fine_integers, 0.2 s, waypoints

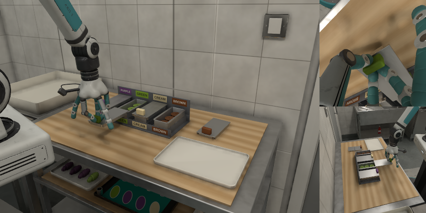R 417 133 92, 4 -1 -100, 98 21 3, 10, tips 0 -13 145, 90 -29 145, 7 11 146, -7 11 146, -99 -32 141. Base. Camera -31 -641 492, 65 65 -39, 70 -71 -2
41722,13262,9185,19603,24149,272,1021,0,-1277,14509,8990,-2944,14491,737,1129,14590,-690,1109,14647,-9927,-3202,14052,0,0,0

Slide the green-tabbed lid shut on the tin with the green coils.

43137,13251,8685,19530,24090,399,0,0,481,13293,8953,-2940,14507,26,-534,13497,114,-743,13454,-9984,-3247,14032,-11,-35,0
